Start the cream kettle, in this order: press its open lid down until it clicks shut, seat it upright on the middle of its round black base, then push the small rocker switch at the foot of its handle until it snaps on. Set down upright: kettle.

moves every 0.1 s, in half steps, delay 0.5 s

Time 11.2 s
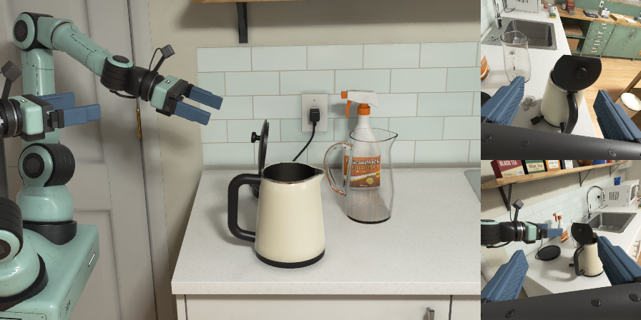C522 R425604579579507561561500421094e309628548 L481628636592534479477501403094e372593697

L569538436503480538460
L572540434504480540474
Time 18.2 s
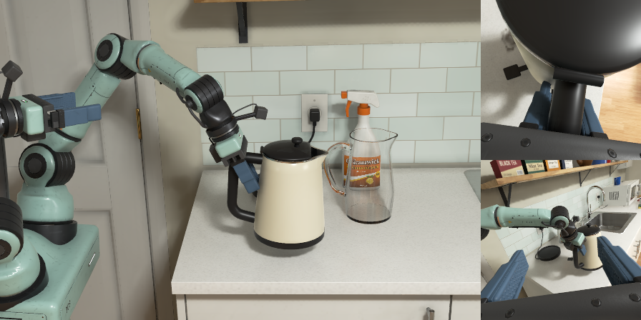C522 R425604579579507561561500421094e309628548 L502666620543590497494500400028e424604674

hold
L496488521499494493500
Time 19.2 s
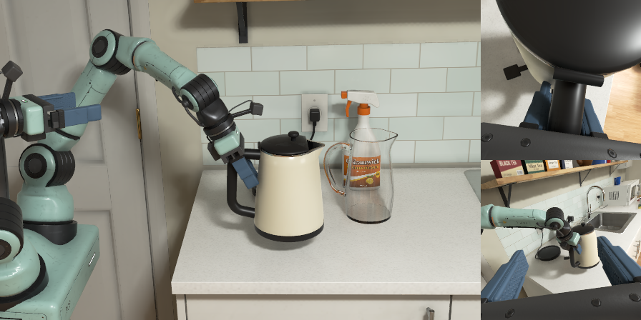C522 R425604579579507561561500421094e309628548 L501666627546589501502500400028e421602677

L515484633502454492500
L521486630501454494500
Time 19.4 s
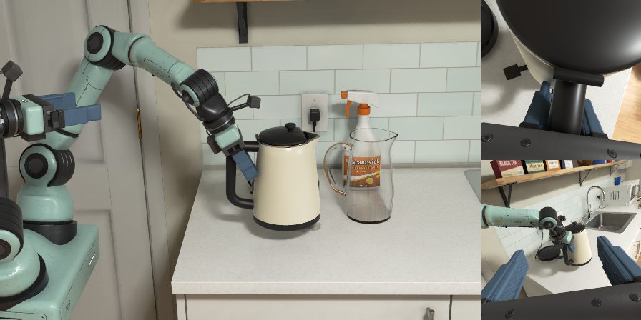C522 R425604579579507561561500421094e309628548 L500665641545589507516499401028e415600683

L526488628501456494500
L527496622504462493500
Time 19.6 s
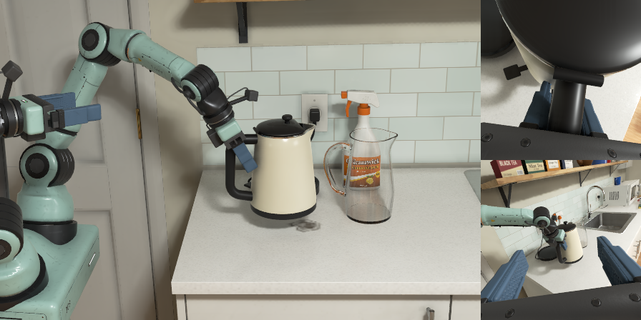C522 R425604579579507561561500421094e309628548 L500665649544589510525499403028e414599684

L526506612504472493500
L520514589505482494500
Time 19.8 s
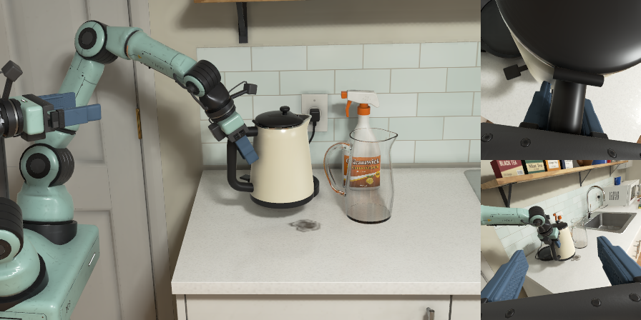C522 R425604579579507561561500421094e309628548 L500664661543589516537499407028e411598687

L514516564
L509508536
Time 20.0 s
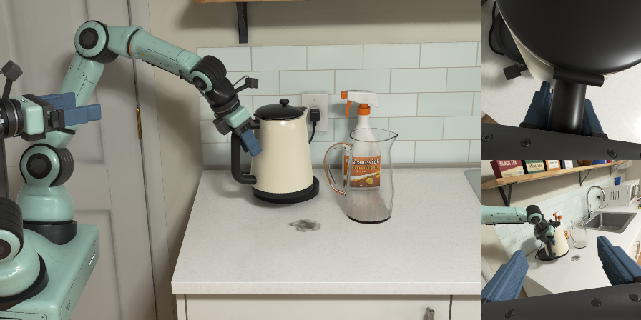C522 R425604579579507561561500421094e309628548 L502664671540589521549499413028e411598688

hold
hold
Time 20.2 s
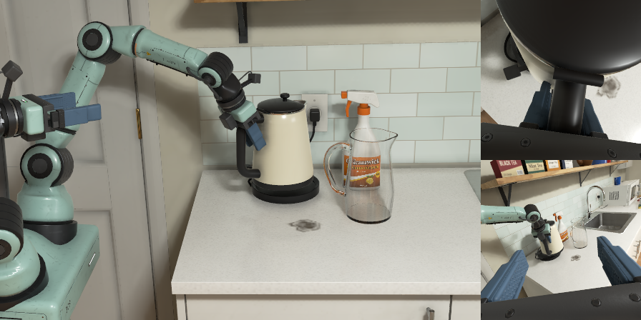C522 R425604579579507561561500421094e309628548 L504664681538589525558498419028e412599690

hold
hold
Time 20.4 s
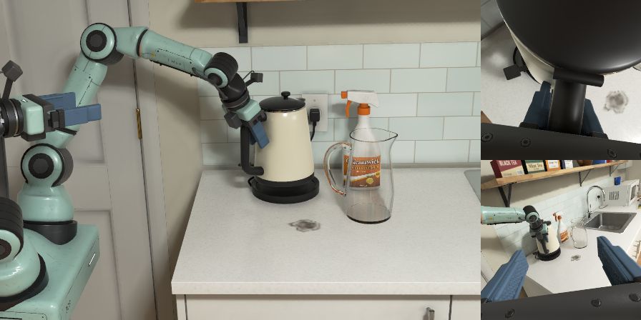C522 R425604579579507561561500421094e309628548 L506667690537589527562498422028e413601692

L498490499507500495500
L500492500
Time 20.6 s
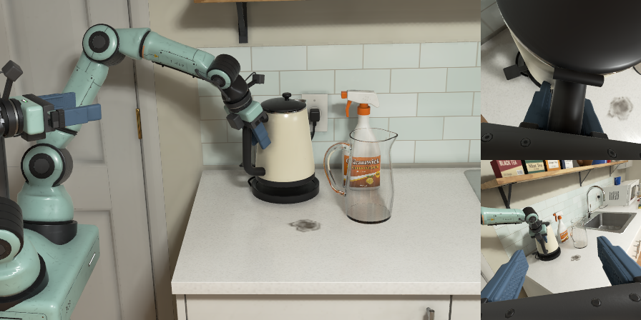C522 R425604579579507561561500421094e309628548 L507668692536589527563498422028e414601692

L500502500506500496500
L502514501
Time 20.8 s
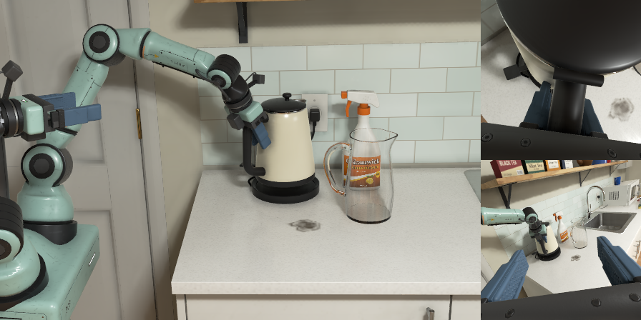C522 R425604579579507561561500421094e309628548 L507668692537589527563498422028e414601692

L502520501
L501518503505500496500
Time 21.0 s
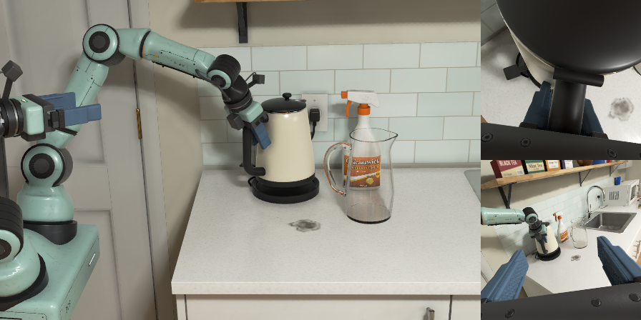C522 R425604579579507561561500421094e309628548 L507668692537589527563498422028e414601692

L500512500
L500508500
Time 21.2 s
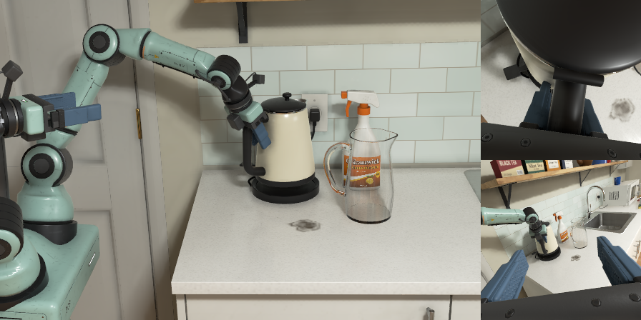C522 R425604579579507561561500421094e309628548 L507668692536589529563499422028e414601692

L500504500
L502508501500500500526
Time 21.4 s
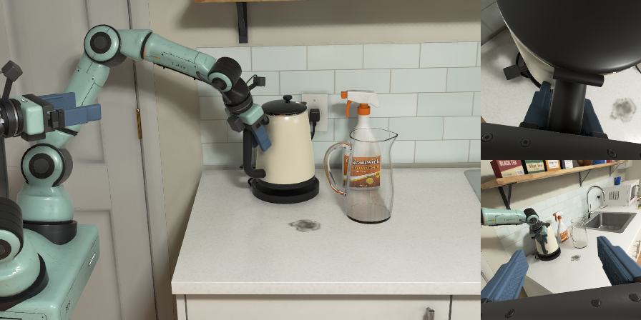C522 R425604579579507561561500421094e309628548 L507670692536589528562500422028e414602692

hold
L497508501
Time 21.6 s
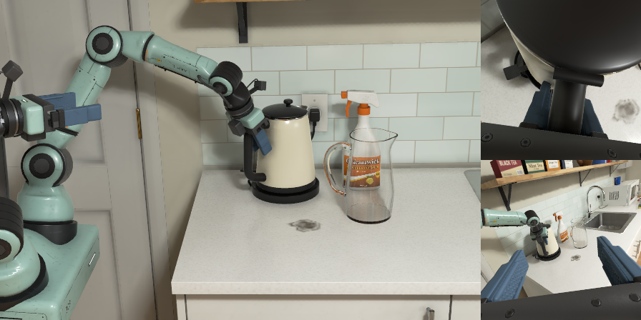C522 R425604579579507561561500421094e309628548 L507673692536589528562500422028e415602692

hold
hold
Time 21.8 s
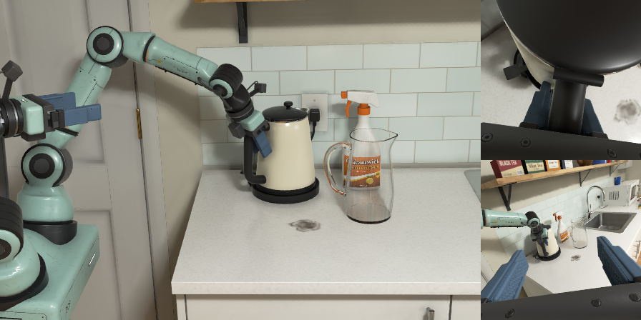C522 R425604579579507561561500421094e309628548 L508674692536589528562500422028e416603692

hold
L482498486
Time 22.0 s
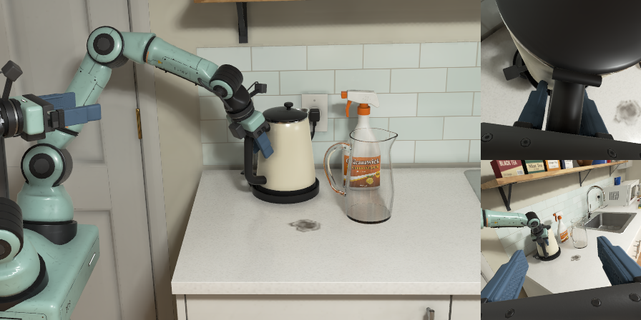C522 R425604579579507561561500421094e309628548 L508674692536589528562499422051e416603692

L462492469
L434482446
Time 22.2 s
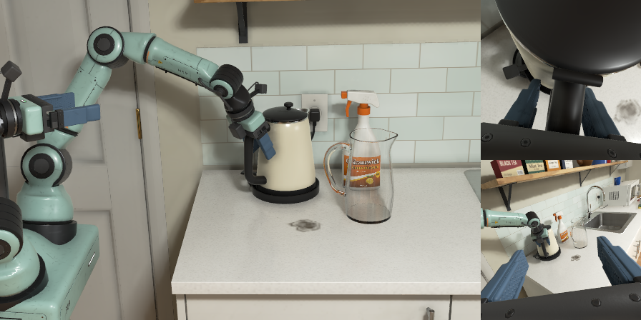C522 R425604579579507561561500421094e309628548 L508675692536589528562500422054e416603692

L411476432500500500492
L395478433504504497500
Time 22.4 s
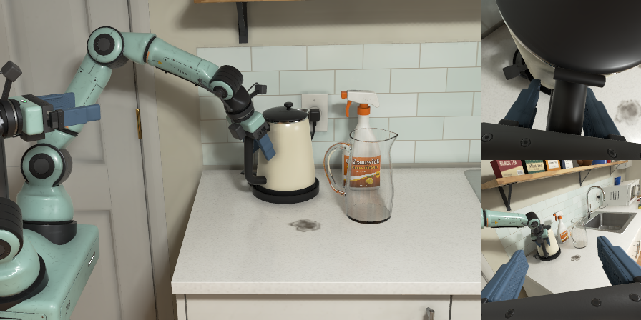C522 R425604579579507561561500421094e309628548 L508675693536589528562500422054e416603692

L392484451505508494476
L410498501510518485500
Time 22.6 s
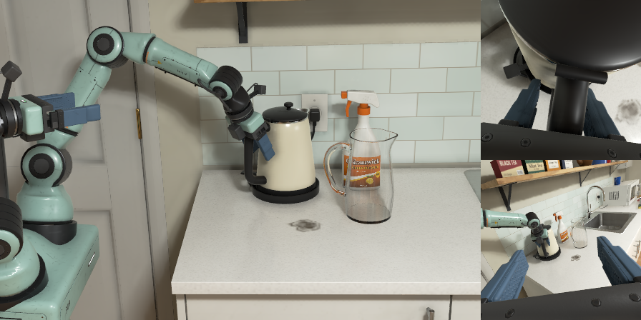C522 R425604579579507561561500421094e309628548 L506675691535589528562500422054e415602692

L436514555513524480486
L471532600514530478500
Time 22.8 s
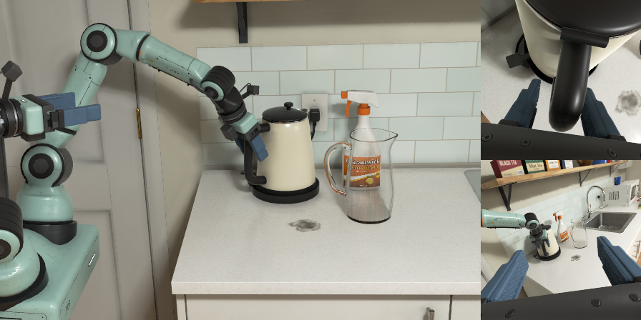C522 R425604579579507561561500421094e309628548 L501674687536589528562500422054e413601692

L502544618512530481500
L535548619508528488500
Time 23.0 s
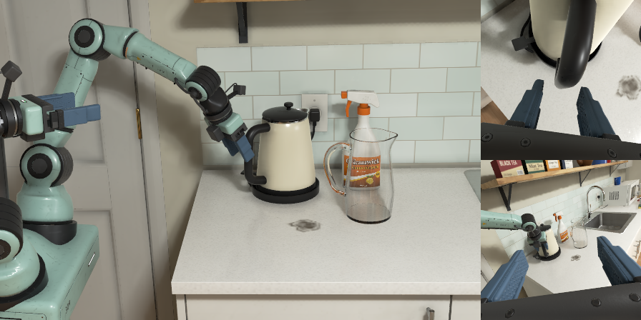C522 R425604579579507561561500421094e309628548 L490671681537588529561500421022e403596691

L559550613505524494495
L571550606502520496500
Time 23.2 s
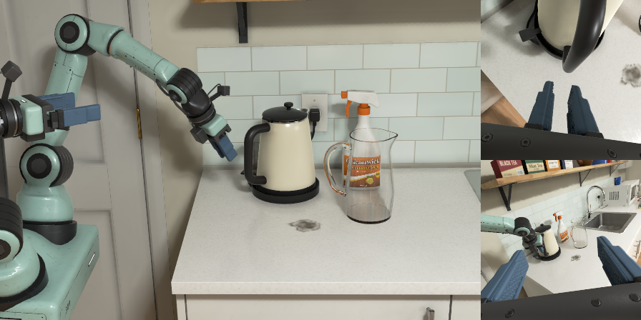C522 R425604579579507561561500421094e309628548 L485671681542586529558500418009e399595692

L571554595501516498500
L554558570
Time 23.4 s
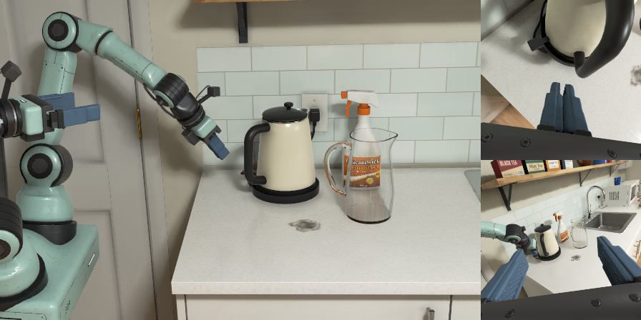C522 R424604579579507561561500421094e309628548 L483675692552581528549499413005e389593695

L534564544500506500500
L517558520
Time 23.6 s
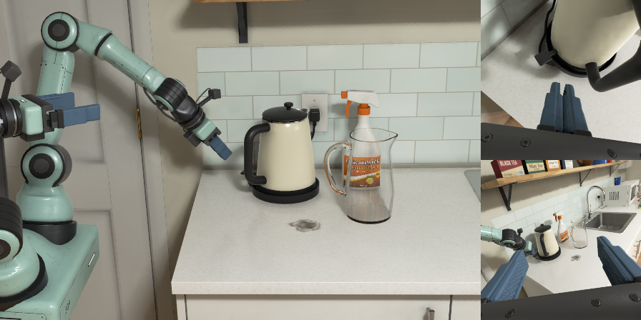C522 R424604579579507561561500421094e309628548 L485678699555579526544500410000e389593695

L507548508
L502536501
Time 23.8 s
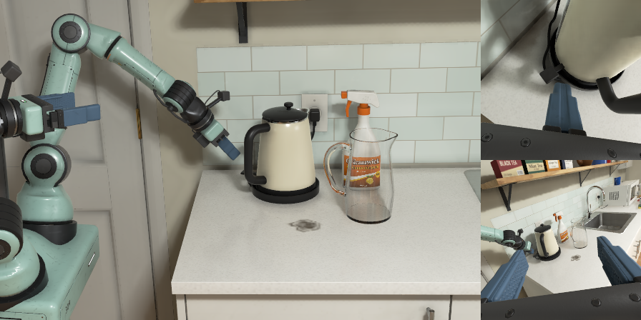C522 R425604579579507561561500421094e309628548 L491682708557579524538500408000e394595697

L500530500
L499520497
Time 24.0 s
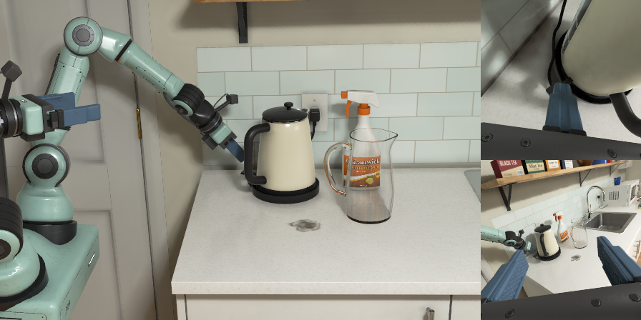C522 R425604579579507561561500421094e309628548 L496687714557579522536500407000e400597698

L501512498
hold
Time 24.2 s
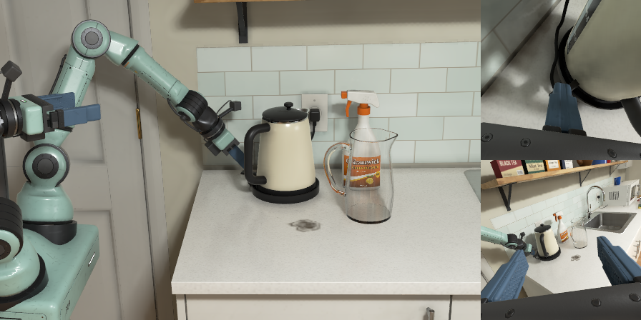C522 R425604579579507561561500421094e309628548 L497692716558579521535500406000e404599699

hold
hold
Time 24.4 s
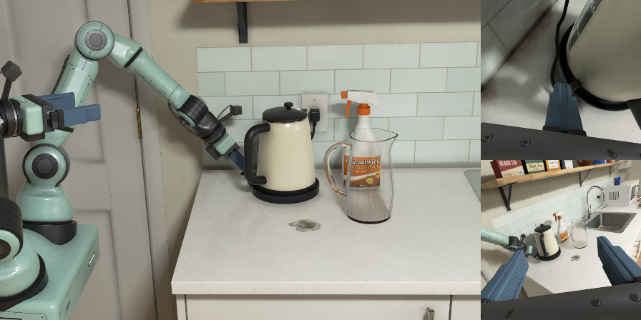C522 R425604579579507561561500421094e309628548 L497695716558579521535500406000e407600699

L494482499
L486458497500500500521
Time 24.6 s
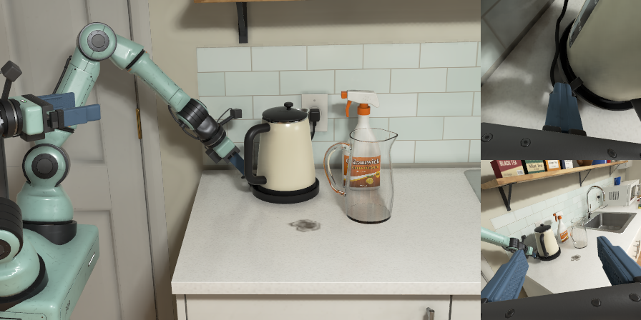C522 R425604579579507561561500421094e309628548 L497697716558579521535500406000e407601699

L468426492
L448404487500500500540
